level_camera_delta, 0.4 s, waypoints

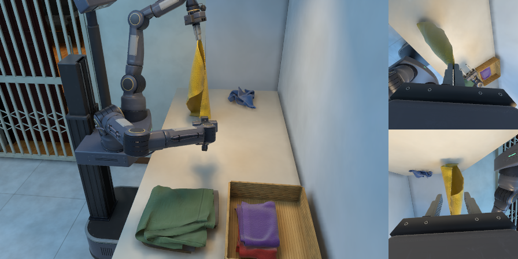R 31 785 1353, -6 31 95, -100 0 -7, 50. L 16 469 1680, 17 94 -28, 72 -32 -61, 2. Base. Camera 973, -1 52 85, 100 1 0

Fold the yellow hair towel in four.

R500500500 L502473484485480507501 B500500500
